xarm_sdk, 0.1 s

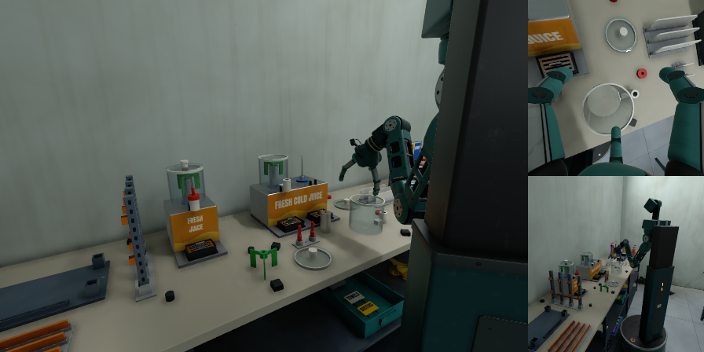R 492 155 195, 48 5 -88, 8 -100 -2, 139, tips 0 -78 153, 67 39 153, -68 39 152. Base. Camera -503 233 452, 92 30 -24, 30 -95 -4
arm.set_servo_cartesian([492.1, 154.9, 194.5, -178.8, -28.9, 3.9])
arm.set_gripper_position(802)
arm.move_thumb(0.0, -78.1, 152.7)
arm.move_index(67.3, 38.9, 152.8)
arm.move_middle(-67.7, 39.1, 152.3)
base.move(0.0, 0.0, 0.0)

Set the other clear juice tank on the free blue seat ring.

arm.set_servo_cartesian([479.9, 146.9, 176.6, -173.1, -14.9, -6.6])
arm.set_gripper_position(801)
arm.move_thumb(0.0, -77.2, 152.7)
arm.move_index(66.8, 38.5, 153.0)
arm.move_middle(-68.1, 38.8, 153.1)
